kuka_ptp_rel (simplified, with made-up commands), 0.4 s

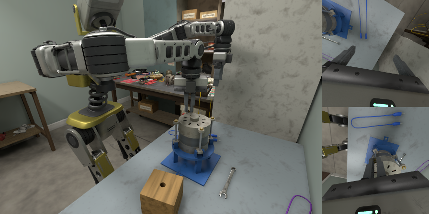R joints 96 15 -93 87 -84 89 -35, 448 -10 189, 0 0 -100, 95 30 0, 9. L joints 115 33 -111 79 -69 87 -139, 518 194 259, 0 0 -100, 0 100 0, 110. Torso joints 419. Base. Camera 592 -541 426, -41 83 -39, 90 43 -2

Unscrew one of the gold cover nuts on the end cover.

R: PTP_REL {A1 -1.33, A2 0.11, A3 1.71, A4 -0.33, A5 -0.94, A6 1.34, A7 -50.09}
R: GRIP(0.0)
L: PTP_REL {A1 -0.04, A2 -0.04, A3 0.00, A4 -0.09, A5 0.00, A6 0.00, A7 -0.05}
